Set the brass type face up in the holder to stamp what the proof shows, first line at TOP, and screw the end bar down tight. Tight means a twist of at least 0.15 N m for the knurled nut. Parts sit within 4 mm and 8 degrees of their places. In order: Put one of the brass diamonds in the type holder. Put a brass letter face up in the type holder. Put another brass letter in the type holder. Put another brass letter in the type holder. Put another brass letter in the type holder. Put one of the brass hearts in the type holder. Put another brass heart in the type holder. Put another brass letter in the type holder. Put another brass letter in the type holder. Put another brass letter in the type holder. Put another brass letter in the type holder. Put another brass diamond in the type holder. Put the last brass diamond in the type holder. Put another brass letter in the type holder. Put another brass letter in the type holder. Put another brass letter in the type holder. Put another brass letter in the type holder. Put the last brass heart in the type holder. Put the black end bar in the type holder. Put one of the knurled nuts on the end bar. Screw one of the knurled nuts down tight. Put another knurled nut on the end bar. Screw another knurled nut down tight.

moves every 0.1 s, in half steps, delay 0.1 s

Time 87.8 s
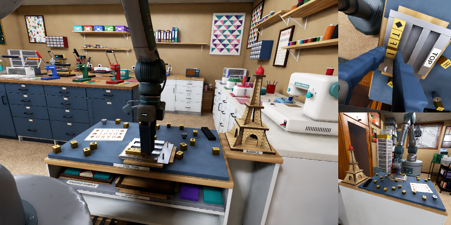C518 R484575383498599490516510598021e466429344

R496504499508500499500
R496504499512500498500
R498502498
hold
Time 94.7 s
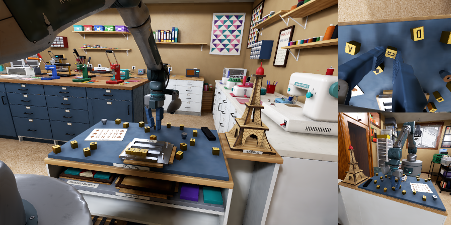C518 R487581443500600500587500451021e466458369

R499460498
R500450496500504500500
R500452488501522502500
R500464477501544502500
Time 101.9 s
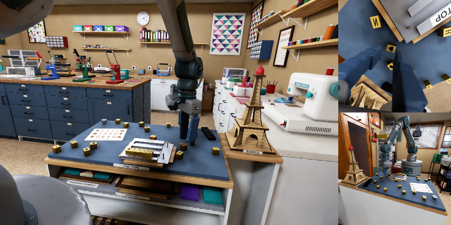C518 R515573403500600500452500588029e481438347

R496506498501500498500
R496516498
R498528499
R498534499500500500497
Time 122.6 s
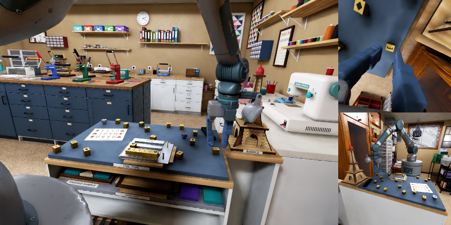C518 R547573390500600500600500497029e497443339

R494496500
R496498500
hold
hold
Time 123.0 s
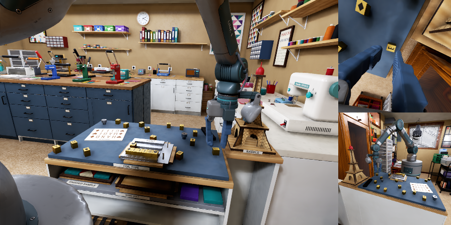C518 R546573390500600500600500497029e497443339

R498506500
R498516502
R498530502
R498536500500500498497
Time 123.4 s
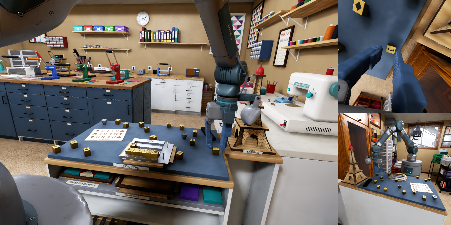C518 R546575390500600500600500497029e497444340

R496524498
R492508498
R494498500
hold
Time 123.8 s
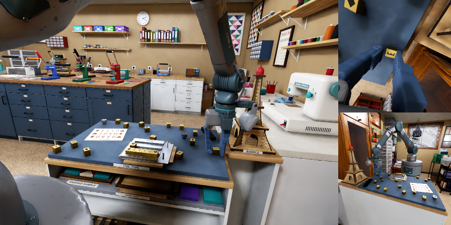C518 R545580390500600500600500497026e499447342

R498498500500500500493
hold
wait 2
R498488498
R498478498
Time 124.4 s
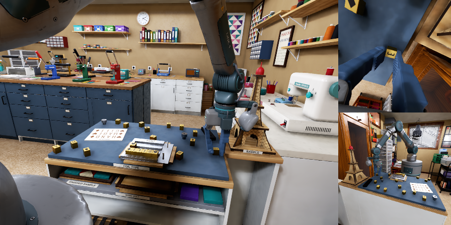C518 R545580390500600500600500497021e499447342

R498462498
R492450498500496500500
R472448501500484502500
R446456503500470502500
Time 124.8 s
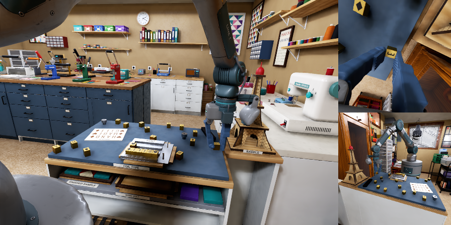C518 R545573390500600500600500498021e496443340

R414468505500452504500
R389476505498436504500
R379486504497428506500
R379494505496428505500
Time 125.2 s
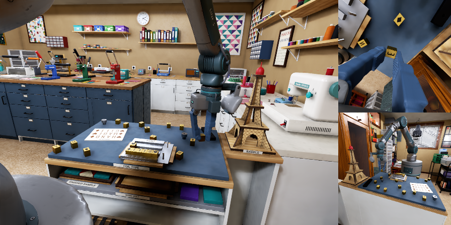C518 R529566391498600499595502531021e487434339

R380498504497430505500
R380500504497428505500
R380500504496428505500
R383504506495430504500
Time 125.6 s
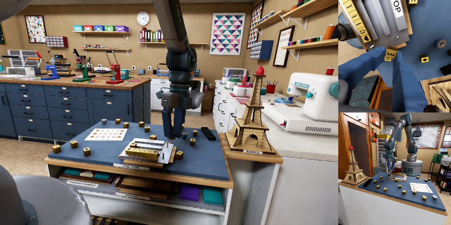C518 R503566392497600495566506575021e474429340

R398508505495440503500
R417512503495452503500
R441514502497466503500
R463516500499478502500
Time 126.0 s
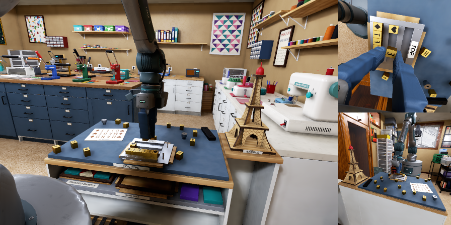C518 R481568393499600490526510596021e463428344

R484508499500490502500
R496502499
hold
hold
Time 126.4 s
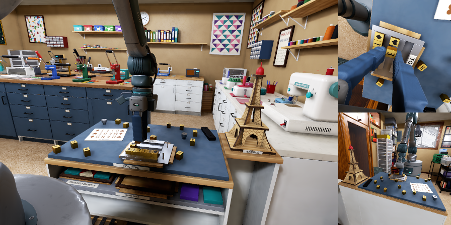C518 R477570394499599490516510598021e461429346

R500496498
hold
R502496498
hold
hold
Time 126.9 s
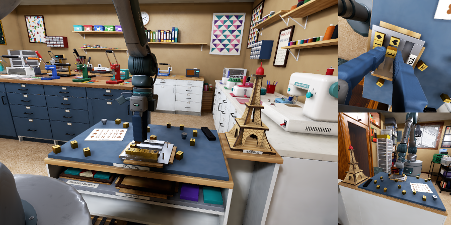C518 R477570393498599490516510598021e461429346

hold
R500512498
R500524498
R500524498
R498512500
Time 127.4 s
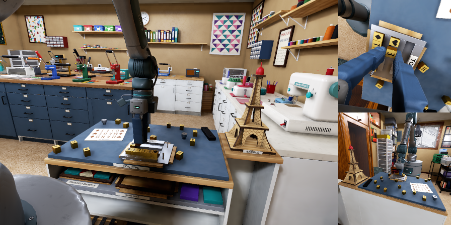C518 R477573393498599489516511598021e461431348

R498506500502500500500
R498502500
R498502500506500499500
R496502499508500499500
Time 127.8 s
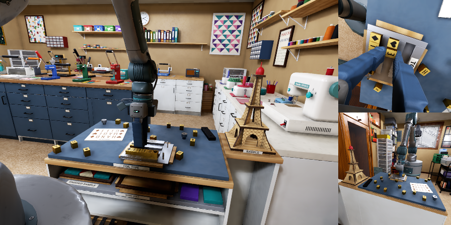C518 R477576394499600490516510598021e462432349

hold
hold
hold
hold
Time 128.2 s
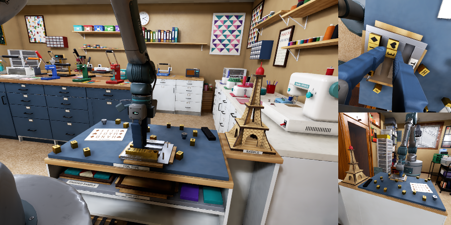C518 R476576394499600494516506598021e461431348

hold
R498500498
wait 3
R500498498500500500503
hold
R498496500
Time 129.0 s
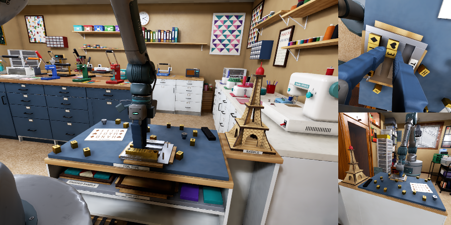C518 R476577394499600493516507599021e461431349

hold
hold
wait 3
R500488498
R500474498
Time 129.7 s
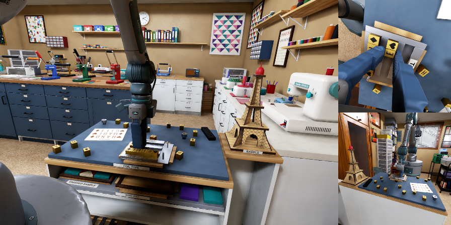C518 R476576394499600493516507598024e461431349

R500460498
R500454500500496500505
R492470511500478500500
R484490529502454500500
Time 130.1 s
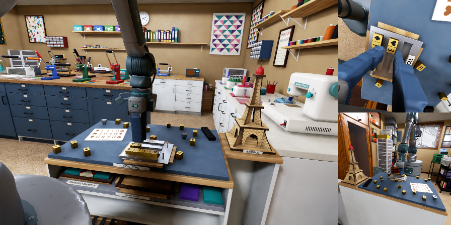C518 R476569394499600493515507599024e460428344

R472502547502426500500
R465502560502406500500
R461498564502396500500
R459498564502396501500
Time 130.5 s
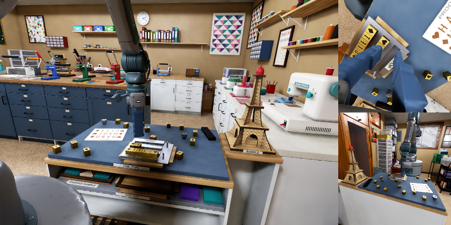C518 R471569404502600495465505594029e456430348

R460496565502396501500
R460498564501394501500
R460496564502394503500
R461498564502394504500
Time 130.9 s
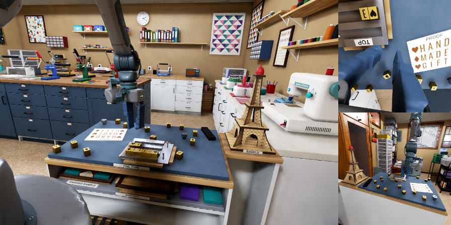C518 R462569418504600498409504542029e451434354

R462496565500396502500
R460498564500394502500
R462500563500394502500
R463504561499398502500
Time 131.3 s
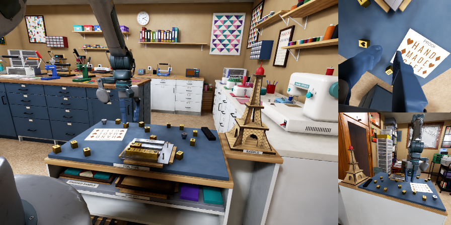C518 R453569432502600500406502465029e447441360

R466508554499410502500
R474510544499426501500
R482512529501448502500
R490512518501468502500
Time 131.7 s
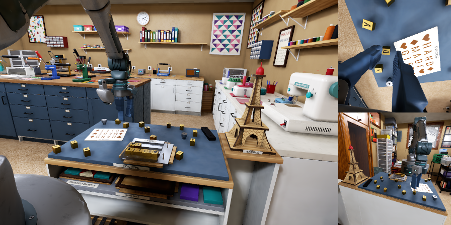C518 R446571445501600499448500414029e444450367

R496506506500484500500
hold
R499496498
R501496497503500501500
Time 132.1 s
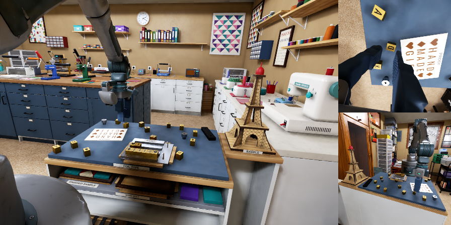C518 R445573447500600499462499407029e443453369

hold
hold
hold
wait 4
R505504496
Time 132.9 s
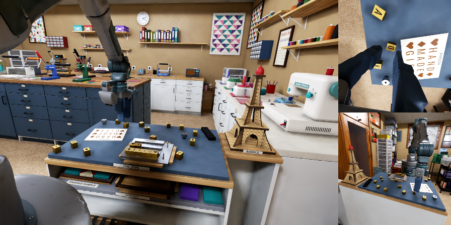C518 R445573447500600500462500407029e443452369

R506516493500498500500
R504530494
R501534497500498500497
R503524501
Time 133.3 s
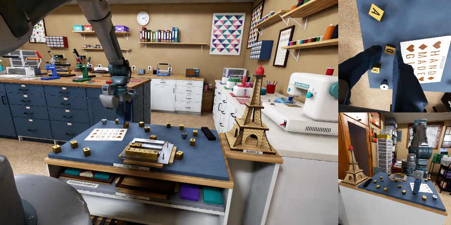C518 R445578447500600500463500407029e443454370

R503510503
R503500501
hold
R501496497500500500493
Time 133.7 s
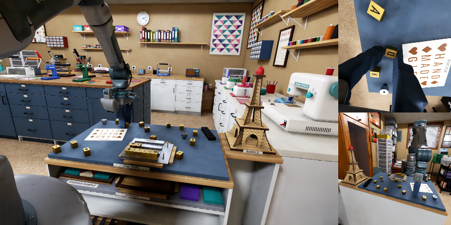C518 R446581447500600500464500407026e444457372

hold
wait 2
R501488497
R501478497
R501462497
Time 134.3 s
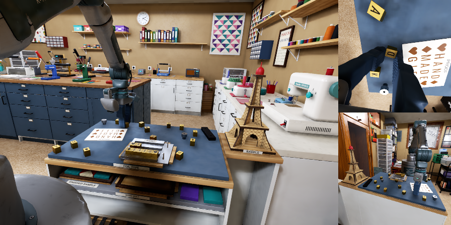C518 R446580447500600500464500407021e444456372

R502450495502504499500
R509448484502522499500
R520458468502546499500
R534468451502574499500
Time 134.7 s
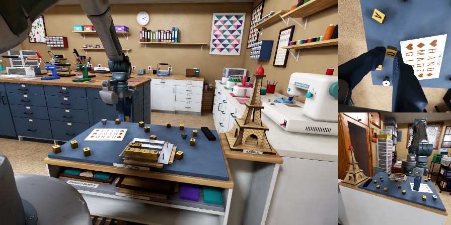C518 R446571446500600500458501409021e444450368

R543474436502594499500
R547484429502604499500
R547490430503606497500
R546496429502606496500
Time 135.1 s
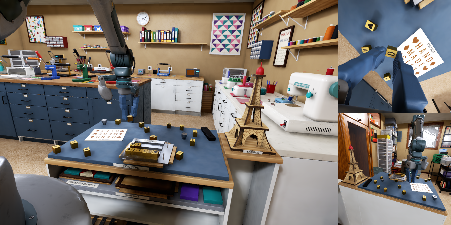C518 R455566434502600501412502453021e447440360

R546496430499606498500
R547498430498606498500
R547498429498606496500
R546496427497606497500
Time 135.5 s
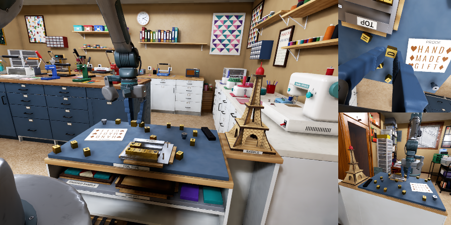C518 R464566420505600499405505530021e452434353

R545496428498606496500
R544502429497606497500
R542506431496604499500
R538510439496592500500
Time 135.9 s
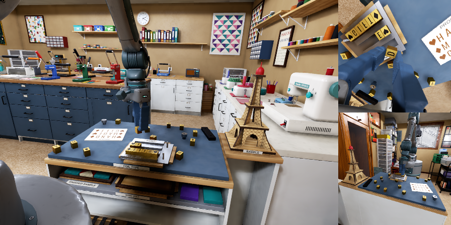C518 R474566404504600493454508589021e457430348

R531512451496574499500
R520512464498552500500
R512512478498532500500
R505506487500516500500
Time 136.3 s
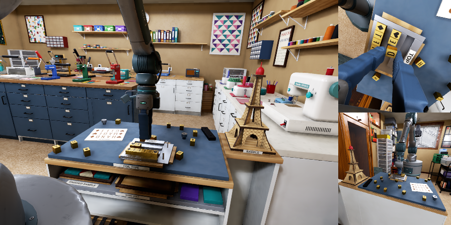C518 R481569394499600490509510599021e463429345

R501500496500504498500
hold
hold
R500498498
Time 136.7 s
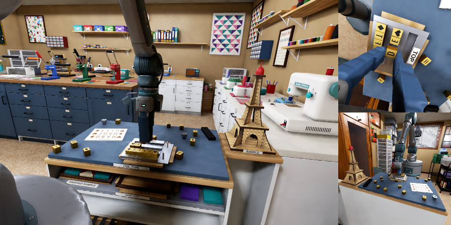C518 R482570393499599490516510598021e463429345

hold
hold
R500498498
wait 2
R498498498
hold
R500506498
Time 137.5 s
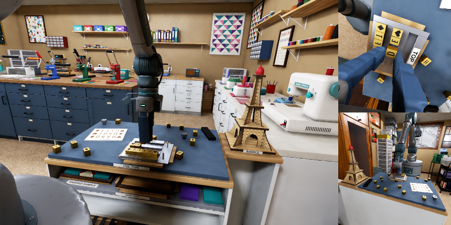C518 R481571393499599490516510598021e463429345

R500518498
R498524500500500502500
R498518500
R500510500
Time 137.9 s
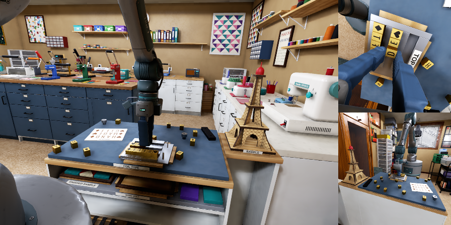C518 R481575393498599490515511598021e464431348

R498504498502500500500
R498502500504500499500
R496500499506500499500
R496500499506500499500
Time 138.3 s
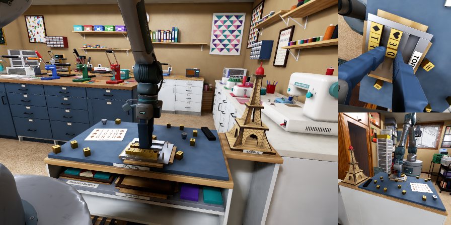C518 R481576393498600491515509598021e464432349

hold
hold
R498498498500500500503
hold
hold
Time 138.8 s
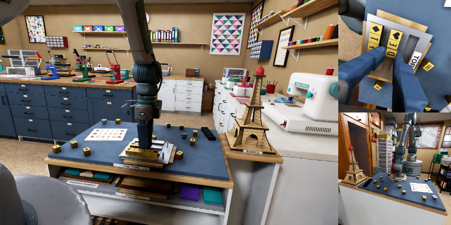C518 R481576393499600494515507599021e464432348

hold
hold
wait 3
R500488498
R500476498
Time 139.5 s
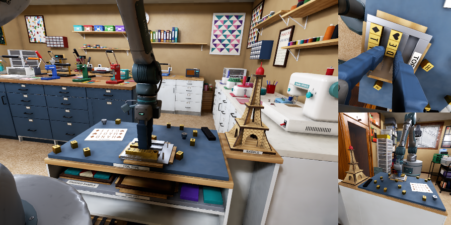C518 R481577393499600493515507599024e464432348

R500460498
R498454502500498500505
R496468515500482500500
R491490532502460500500
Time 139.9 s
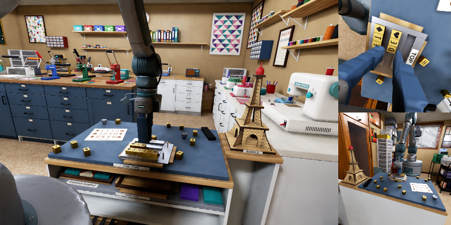C518 R481570393499600494515507599024e463428344

R485502552502432500500
R479500566502414500500
R476498571502406500500
R478496571502404501500
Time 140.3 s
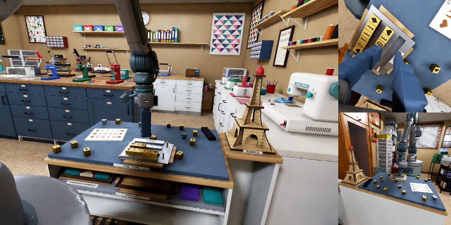C518 R478569404501600495470506595029e460431348

R479498570502404501500
R477498571503404502500
R476498572503404503500
R478496572504404502500
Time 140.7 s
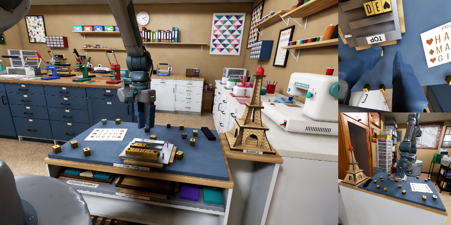C518 R473569419503600497415504552029e457436355

R478496571503404501500
R477498570500404502500
R477500570500404502500
R478504569500406502500
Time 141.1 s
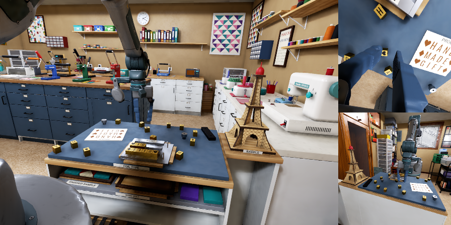C518 R468569435502600500401502483029e454444362

R483508560499418502500
R486510549500434500500
R490512533502454501500
R493512518501470501500
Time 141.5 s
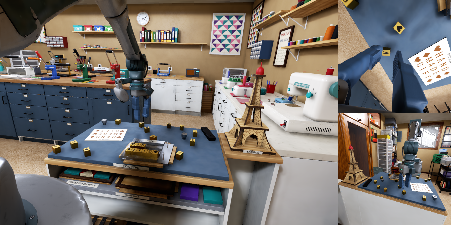C518 R464571449501600499429500430029e453454369

R498506507501486502500
hold
R500498497502500499500
hold
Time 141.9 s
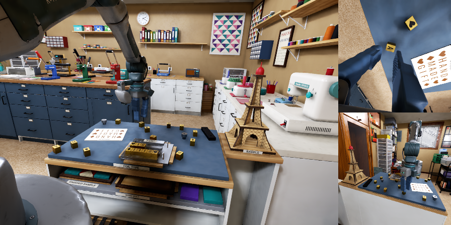C518 R463573452500600500439500421029e453457371

R500498497500500500500
hold
hold
R502504496
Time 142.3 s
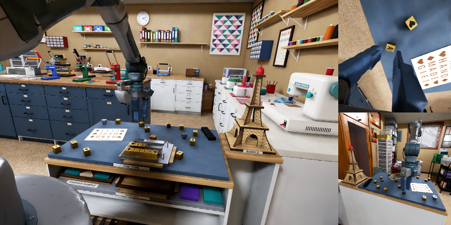C518 R463573452500600500439500420029e452457371

R503514498500498500500
R502528499
R502536499500498500497
R502526499
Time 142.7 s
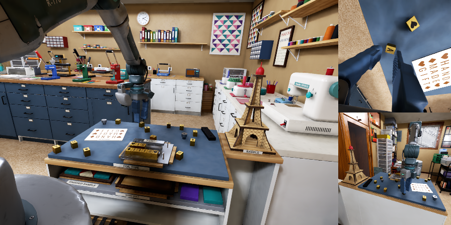C518 R463577452500600500440500420029e453459372

R503508500
R503498500
hold
hold
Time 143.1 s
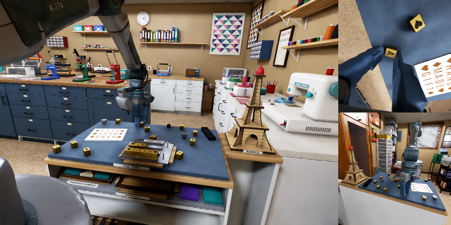C518 R463581452500600500441500420026e453462374

R500496497501500502493
hold
hold
R502498499
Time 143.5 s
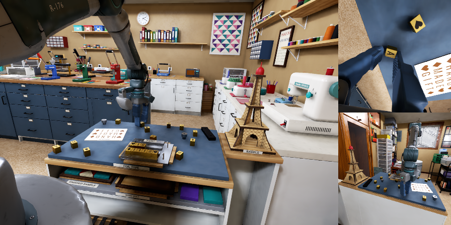C518 R463581452500600500441500420025e453462374

hold
hold
R500498497
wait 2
R500490497
R500478497
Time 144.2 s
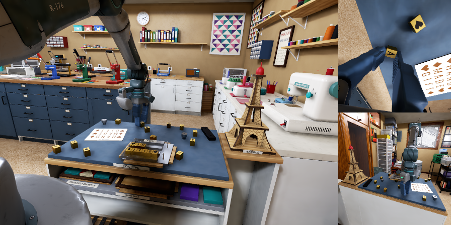C518 R463581452500600500441500420021e453462374

R500460497
R501448494502504499500
R507450482502520499500
R513458465500542500500
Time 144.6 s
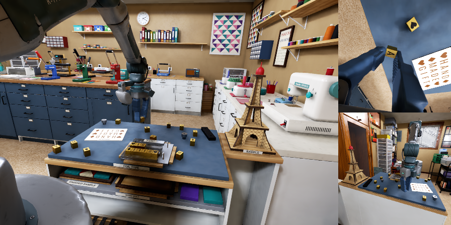C518 R463573452500600501438501421021e453458371

R522468445502568499500
R526474430503586497500
R529482422500594497500
R532490422499596497500
